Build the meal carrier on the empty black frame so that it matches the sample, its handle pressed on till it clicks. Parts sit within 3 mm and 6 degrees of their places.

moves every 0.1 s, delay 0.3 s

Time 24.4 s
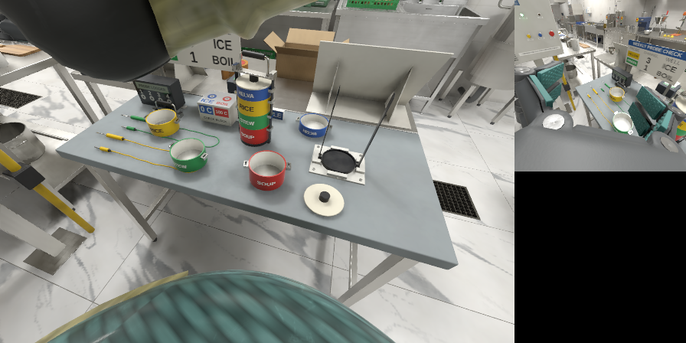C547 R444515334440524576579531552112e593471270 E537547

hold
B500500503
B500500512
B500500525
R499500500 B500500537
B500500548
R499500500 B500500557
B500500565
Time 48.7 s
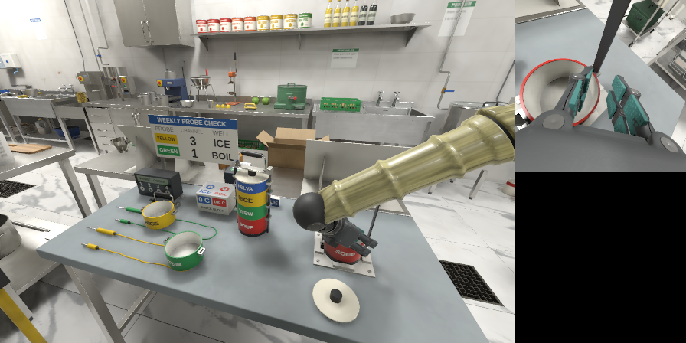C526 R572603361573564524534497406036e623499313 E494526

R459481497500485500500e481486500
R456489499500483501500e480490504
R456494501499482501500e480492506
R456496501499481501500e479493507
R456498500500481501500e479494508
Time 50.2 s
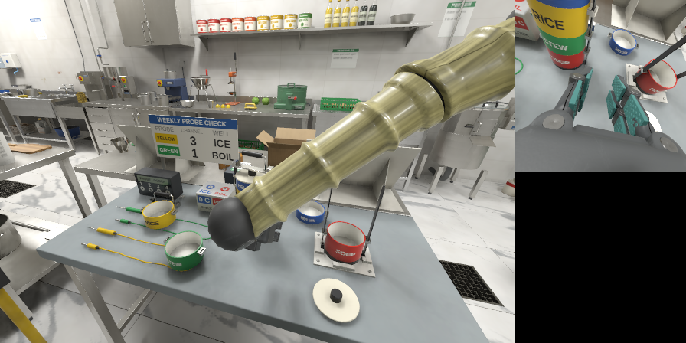C526 R503593360526566571595498468036e587486322 E494526

R450504500499481501500
R450503500500481502500
R450504499500481501500
R450503499499481501500
R451503499499481501500
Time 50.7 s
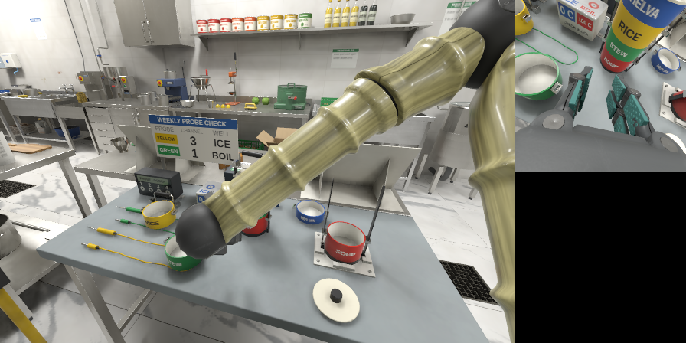C526 R476595360500567574600498501036e575489329 E494526

R453503499499481501500
R455503499499481501500
R459502499499483501500
R466502499500485501500
R472502500500488501500
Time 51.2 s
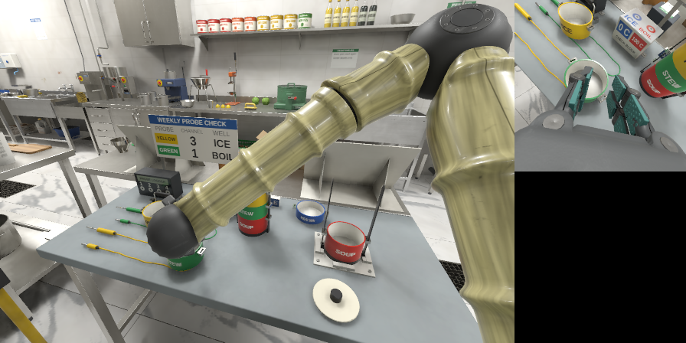C526 R448596359473568568593499538036e566494335 E494526

R481502501500491501500
R488502501500494501500
hold
hold
R500500500
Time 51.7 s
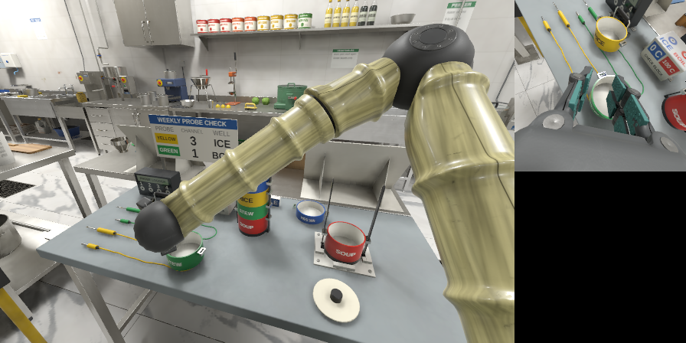C526 R437597359462568563585500552036e561497339 E494526

hold
hold
hold
R500500501
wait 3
R499506502
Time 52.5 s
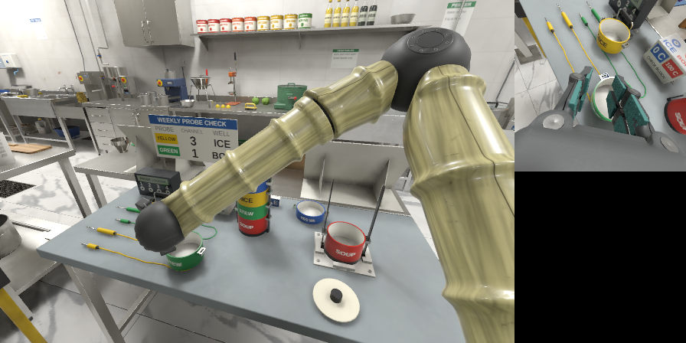C526 R436597360461568562585500553036e562498339 E494526

R497513504
R495520507
R494524508
R495523508
R496520507
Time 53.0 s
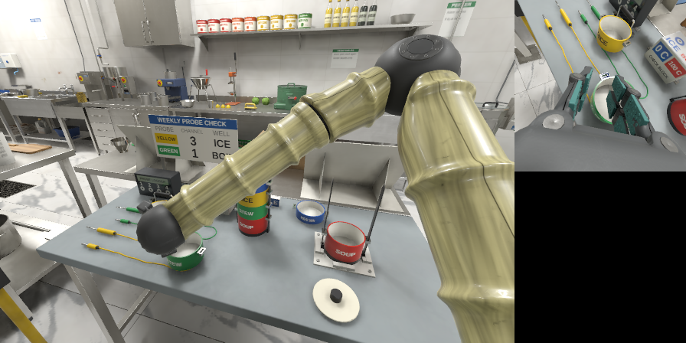C526 R435602361461568562585500553036e559501342 E494526

R497514504
R497509502
R499504501
hold
R500500500
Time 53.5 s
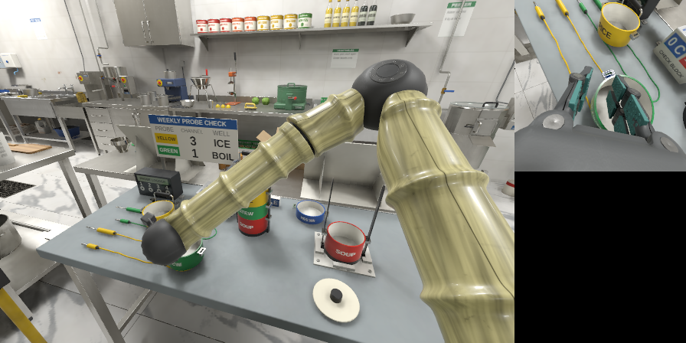C526 R433612364461568562585500553036e555508347 E494526

hold
R500500500499500500464
hold
hold
hold
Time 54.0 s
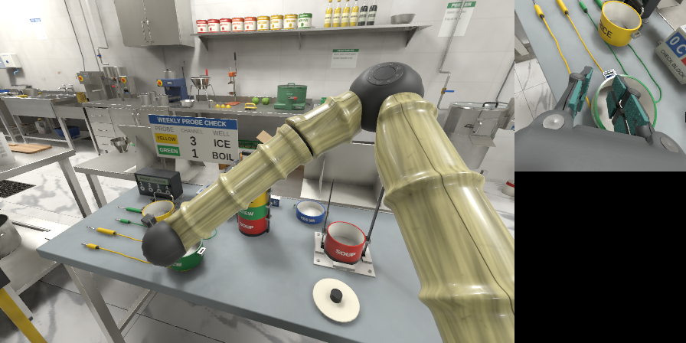C526 R433612365461568562585500553019e555508347 E494526

hold
hold
R500492500
R502483500
R512477499
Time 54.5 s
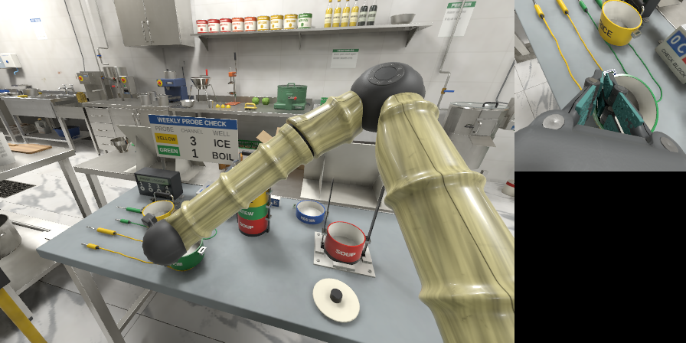C526 R433612365461568562585501553004e556508347 E494526

R524475498500499500500
R535471499
R542470499500499500500
R544469499
R544469500500499499500
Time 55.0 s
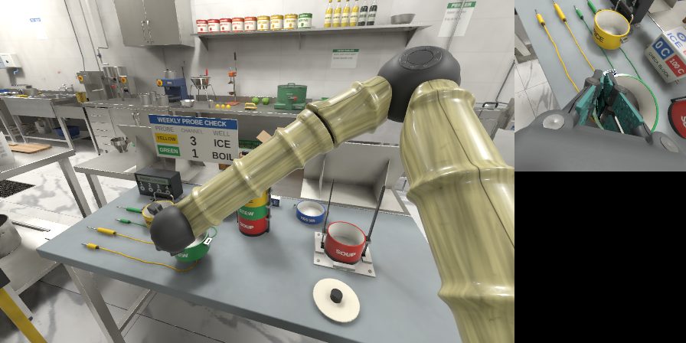C526 R443601364460568561584501554004e569501341 E494526

R543469501500499499500
R543468501500499499500
R543467500500499500500
R542467501500499500500
R542467501
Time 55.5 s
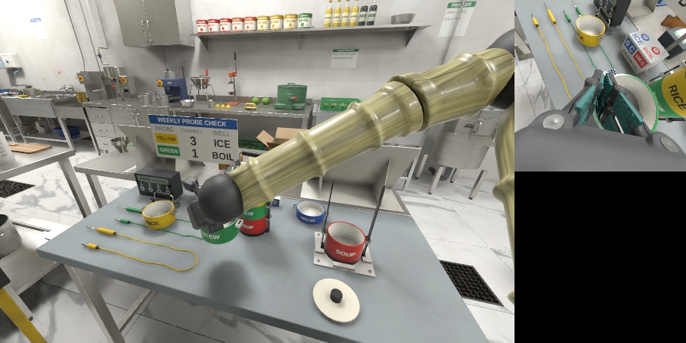C526 R466584364459568561583501555004e599495326 E494526

R541466502500499499500
R542466502
R542466502499499500500
R542467503499499500500
R542467503500499499500
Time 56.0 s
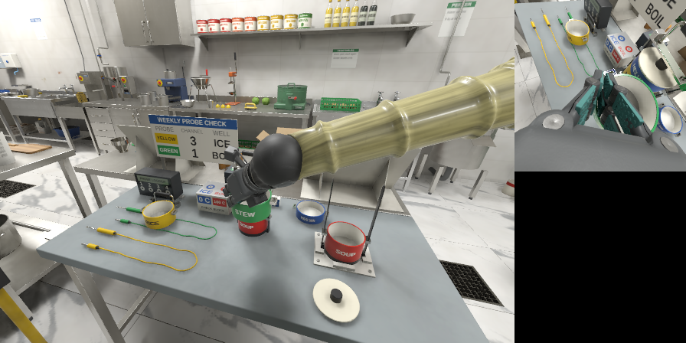C526 R489566365457568560582501557004e628496306 E494526

R543468503500499499500
R545470502500499500500
R547474503500499500500
R548478503500499499500e535538480
R549484503500499499500e534548487
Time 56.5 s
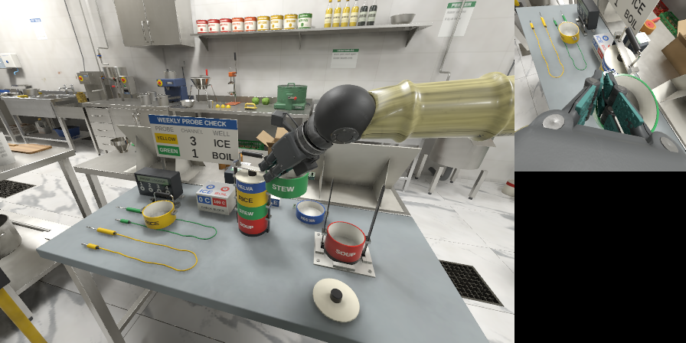C526 R513549366456568558581502559004e651509289 E494526

R551491503500499500500e533550484
R552498503e529546480
R548503502
R540507502
R532507502
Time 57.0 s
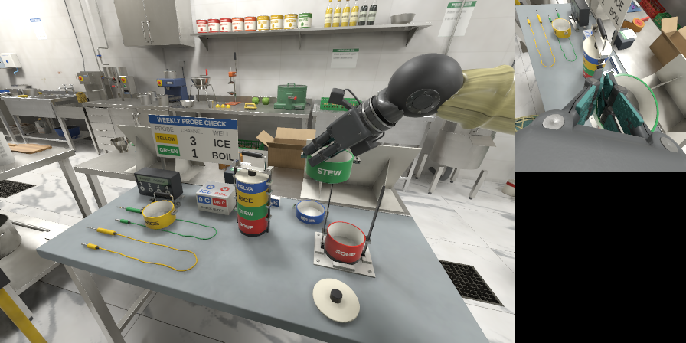C526 R540542367454568557579503561004e669533278 E494526

R523505501
R515503500
R506501500500500499500
R501500500
hold
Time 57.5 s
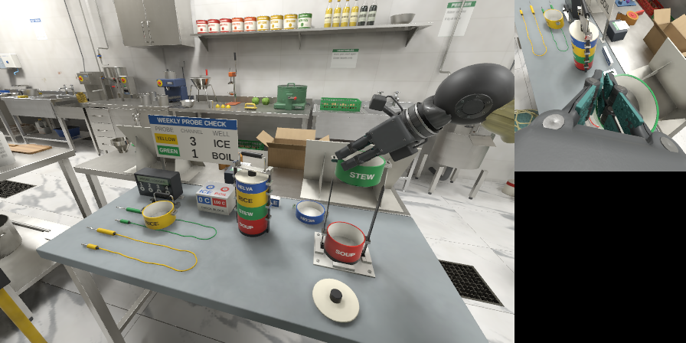C526 R556545367454568557579503561004e676548271 E494526

hold
R500508501499501500500
R500517503
R500523503500501501500
R500524500
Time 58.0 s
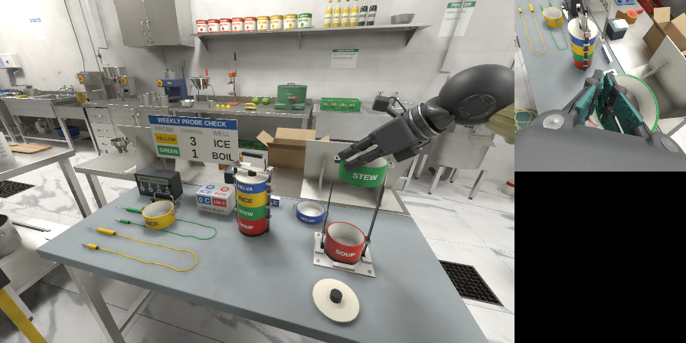C526 R557546367454569557580503560004e676548271 E494526

R500521499
R499516500
R499512500
R499510499
R500506499
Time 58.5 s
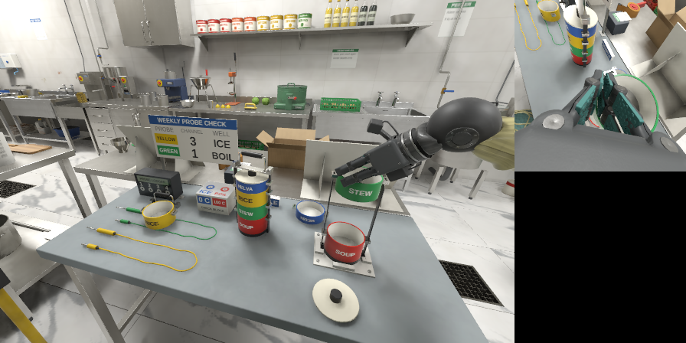C526 R557559368454568557580504560004e678554270 E494526

hold
hold
R499507500
R499516500
R500527500
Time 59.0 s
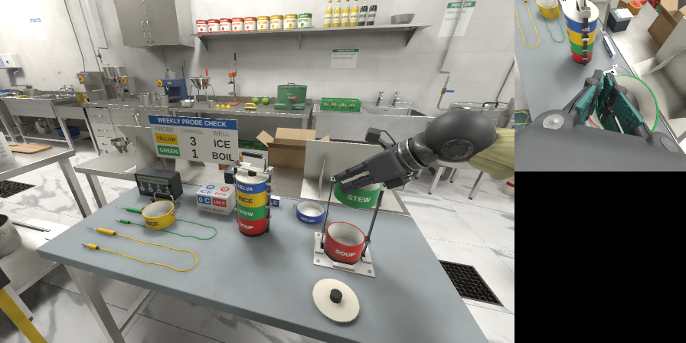C526 R557561368454568557580504560004e678556270 E494526

R500534500
R499539500
R499540499
R500536499
R500530500
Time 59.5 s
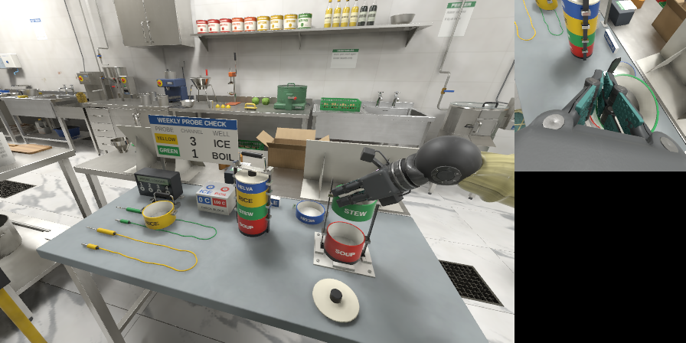C526 R557577368454568557580504560004e680562268 E494526

R500522500
R499517500
R499512500
R500508500
R500504500
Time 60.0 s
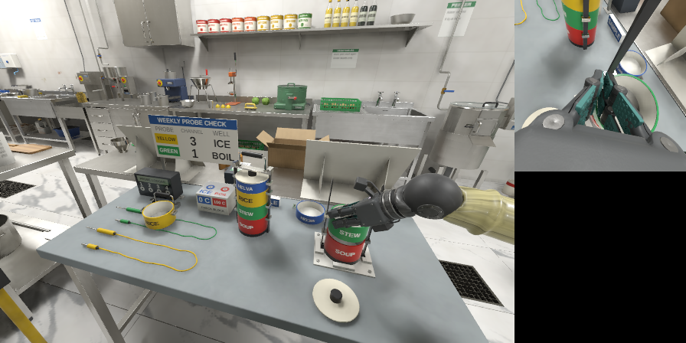C526 R557592368454568557580504559004e681568267 E494526

hold
hold
R500501501500500500530
hold
hold
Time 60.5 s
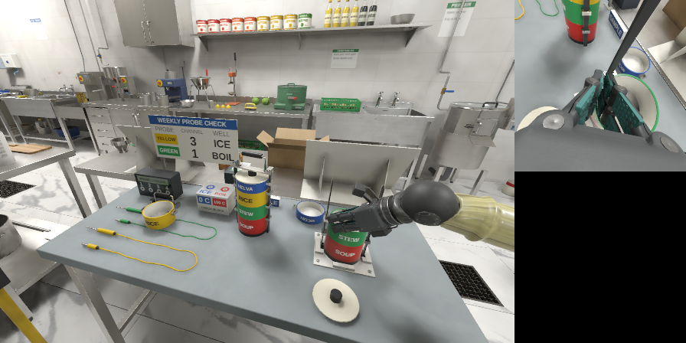C526 R557594368455568557580504559004e681569266 E494526

hold
R499499499
hold
hold
R503491496
